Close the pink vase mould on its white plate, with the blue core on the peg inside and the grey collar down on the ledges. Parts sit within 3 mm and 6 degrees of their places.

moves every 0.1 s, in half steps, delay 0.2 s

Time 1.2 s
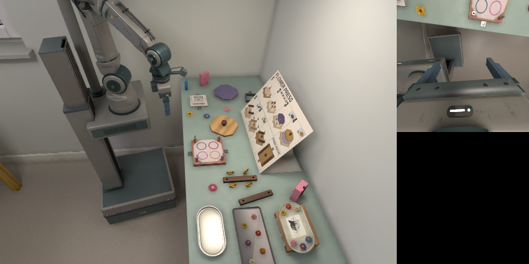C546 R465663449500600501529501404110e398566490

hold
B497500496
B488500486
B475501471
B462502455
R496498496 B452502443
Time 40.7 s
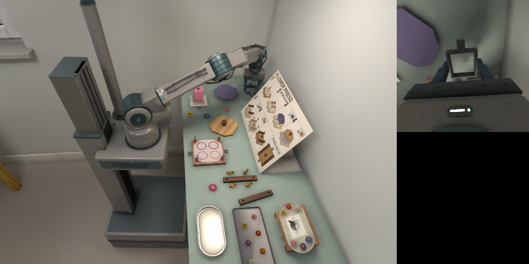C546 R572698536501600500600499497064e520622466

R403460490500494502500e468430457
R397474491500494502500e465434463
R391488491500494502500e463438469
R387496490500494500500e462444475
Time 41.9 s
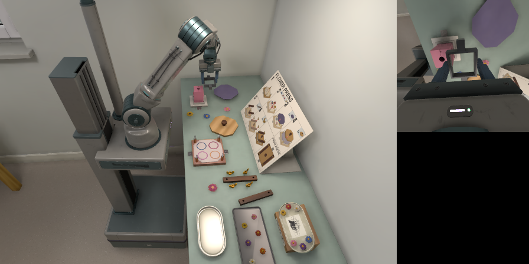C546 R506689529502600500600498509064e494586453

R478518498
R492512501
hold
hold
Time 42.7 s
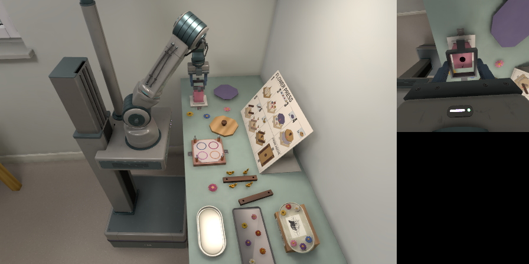C546 R500693528502600500600498509064e493586454

R500522498
R500524498
R500530500
R500534500
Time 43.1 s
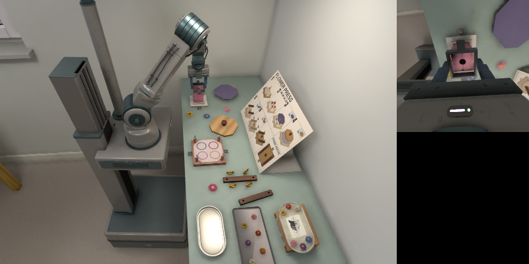C546 R500697527502600500600498509064e495587456

R500536498
R500530498
R500522498
R500514498
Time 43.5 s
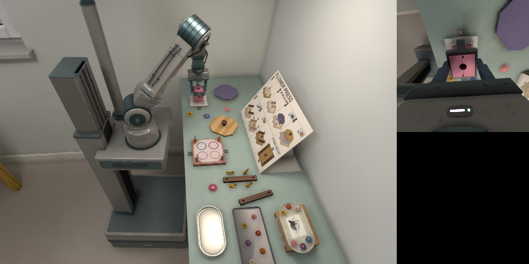C546 R500704528502600500600498509064e497590459

R500510498
hold
hold
R500506498500500500521
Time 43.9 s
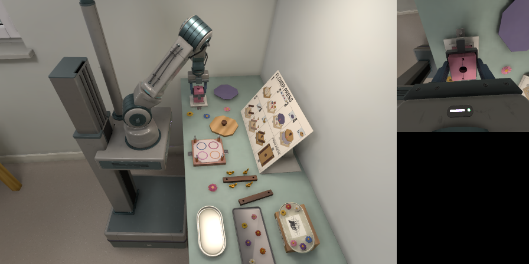C546 R500705528501600500600499509064e498590460

R500502498
R502498500
hold
hold
R500500500
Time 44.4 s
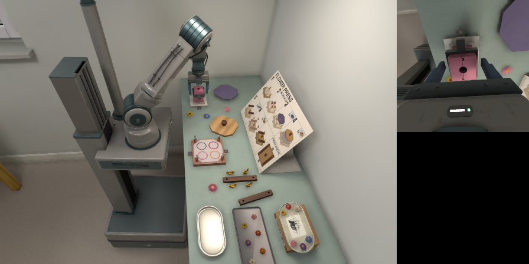C546 R500705527501600500600499509085e498590459

hold
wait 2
R500478500
R500454500500500500516
R500426498
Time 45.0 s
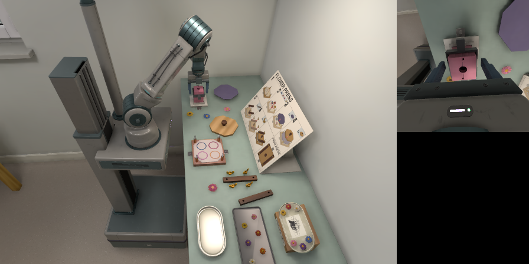C546 R500705527501600500600499509085e497590459

R500414500500500500525e471470464
R500420500
R500440500
R500466500
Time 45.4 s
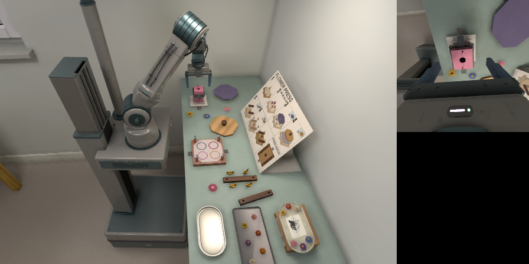C546 R500687527502600500600498509110e491584452

R500484500
R500494500
R500498500
hold
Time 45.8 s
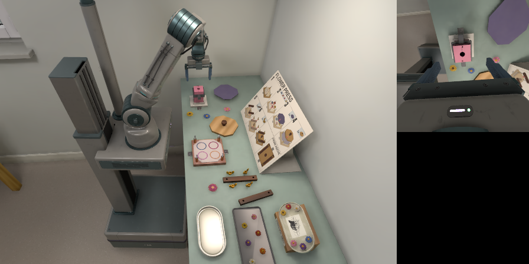C546 R500683527501600500600499509110e489582451

hold
hold
hold
hold
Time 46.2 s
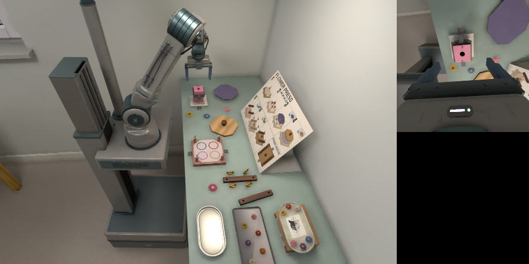C546 R500682527501600500600499509110e489582451

hold
hold
hold
hold
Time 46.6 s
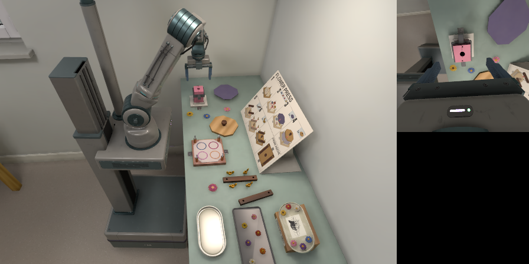C546 R500683527501600500600499509110e489582451

done
